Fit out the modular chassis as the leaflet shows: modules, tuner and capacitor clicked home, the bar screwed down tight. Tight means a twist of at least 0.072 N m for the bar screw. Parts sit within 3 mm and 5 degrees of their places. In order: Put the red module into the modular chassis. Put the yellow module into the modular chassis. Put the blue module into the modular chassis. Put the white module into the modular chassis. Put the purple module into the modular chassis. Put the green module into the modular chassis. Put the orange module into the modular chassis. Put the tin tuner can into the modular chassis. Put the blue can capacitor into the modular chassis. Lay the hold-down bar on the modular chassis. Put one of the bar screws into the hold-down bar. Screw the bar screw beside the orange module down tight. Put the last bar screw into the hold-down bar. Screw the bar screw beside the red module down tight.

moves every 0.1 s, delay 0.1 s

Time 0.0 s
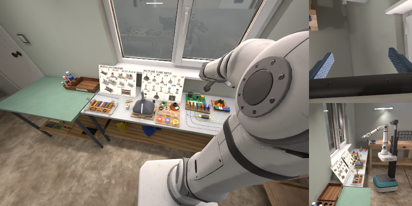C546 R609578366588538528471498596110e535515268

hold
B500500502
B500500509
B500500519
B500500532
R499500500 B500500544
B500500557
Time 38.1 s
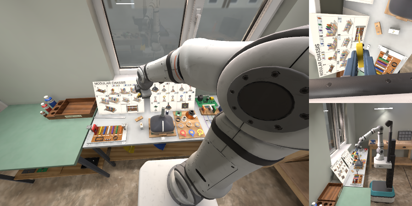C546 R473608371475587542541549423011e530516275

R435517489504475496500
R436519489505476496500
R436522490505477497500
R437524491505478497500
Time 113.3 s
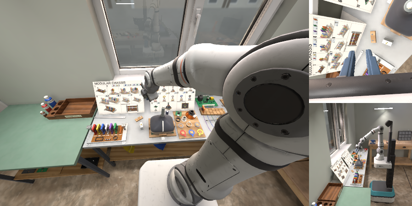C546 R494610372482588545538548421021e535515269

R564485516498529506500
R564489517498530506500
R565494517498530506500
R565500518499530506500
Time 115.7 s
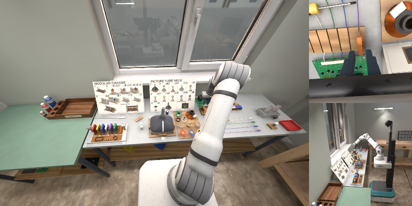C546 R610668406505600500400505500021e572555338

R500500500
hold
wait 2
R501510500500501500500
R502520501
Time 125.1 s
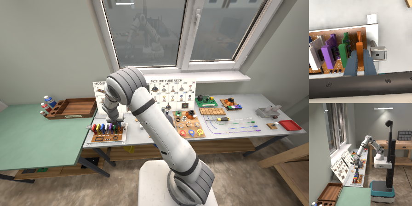C546 R431676357501600500600499506011e478548316

R500500500
hold
hold
hold
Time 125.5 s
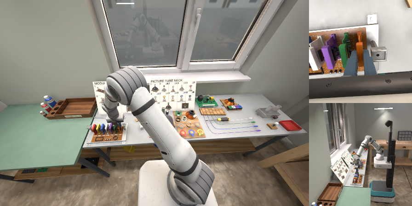C546 R432676357501600500600499506011e479548316

hold
hold
R500499500
R500497500
hold
hold
R500499500
hold
hold
hold
R500500500
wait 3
R500500500500500500510
R500500500500500500506
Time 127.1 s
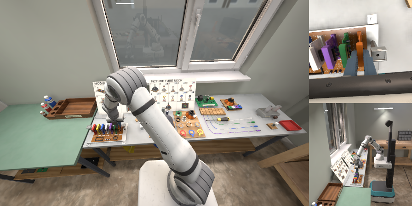C546 R432676357501600500600499506011e479548316

hold
hold
R500498500
R500489500
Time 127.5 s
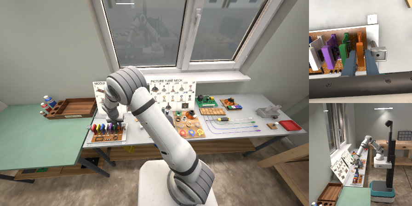C546 R432676357501600500600499506017e479548316

R501480500
R501476499
R501479499
R500488500
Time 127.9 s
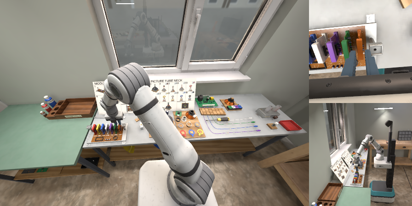C546 R432668357501600500600499506017e482544313

hold
hold
hold
R506487500500499500529
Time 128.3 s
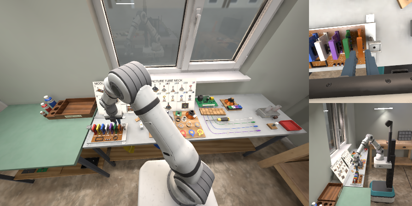C546 R432667357501600500600499506017e482543313

R514476502500497500500
R533476506500495501500
R552487509500494501500
R563494511500492500500
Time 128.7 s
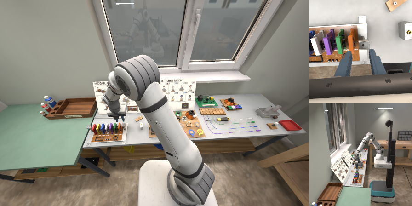C546 R444659359500600500599500512042e492536311

R564497511500491500500
R561504511500492500500
R555512510500494500500
R536521506500496499500
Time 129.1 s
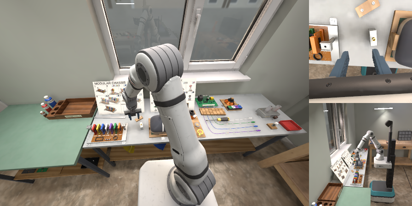C546 R469660364499600500597501523046e504531312

R516525502500497499500
R503519500
hold
hold
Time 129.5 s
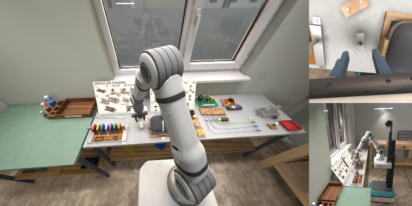C546 R473668364500600500597501525046e504534316

hold
hold
hold
R500512500500501500500
R500524500500502500500
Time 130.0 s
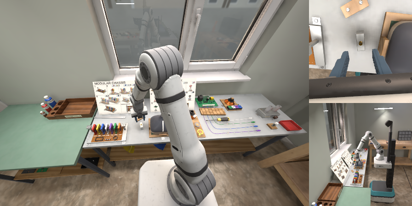C546 R473667364500600500597500525046e503535317

R500533501500502499500
R500535501501502500500
R500532500
R500526500500501500500
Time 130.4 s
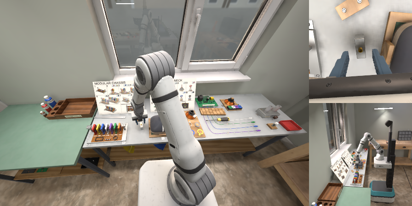C546 R473681364500600500597500522046e498542325

R500518500
R500513500
R500506500
hold
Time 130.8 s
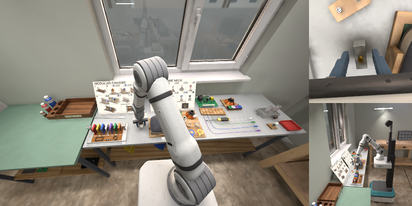C546 R473688364500600500598500522046e496546328

hold
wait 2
R500500500500500500460
R500500500500500500460
R500500500500500500460
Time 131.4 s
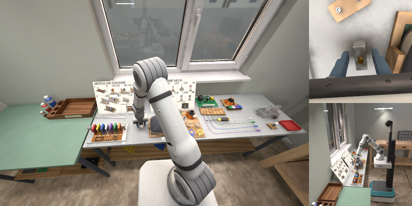C546 R473688364500600500598500522040e496546328

R500500499500500500460
hold
R500500500
hold
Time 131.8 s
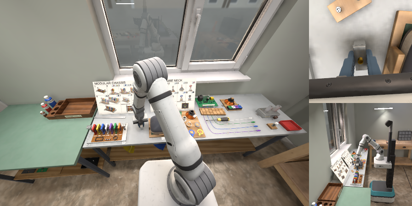C546 R473688364500600500598500522021e496546328

hold
R500497500
R500493500
R500486500
R501478499
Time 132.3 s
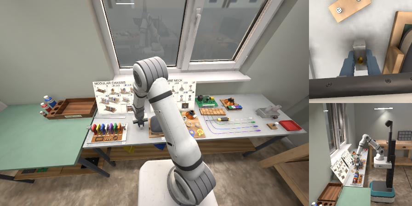C546 R473687364500600500598500522021e497544327

R500474500
R500475500
R500482500
hold
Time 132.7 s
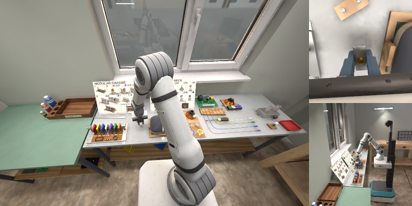C546 R473677364500600500598500522021e500539322

hold
hold
hold
R497486499500498500500
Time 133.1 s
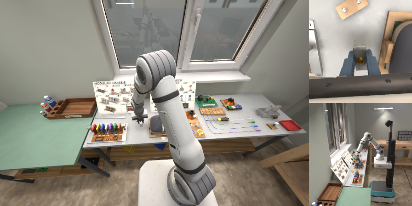C546 R473676364500600500598500522021e500539321

R492473497501495501500
R477464493503489502500
R462464487505483503500
R449468485508478505500
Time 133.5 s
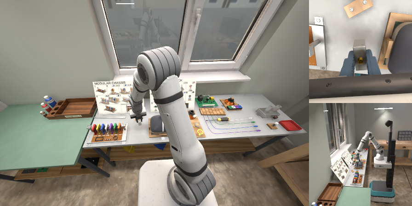C546 R467665362498600503595501532021e501532312

R444473483510476507500
R443478483511474508500
R443482483511473508500
R443486482510472507500
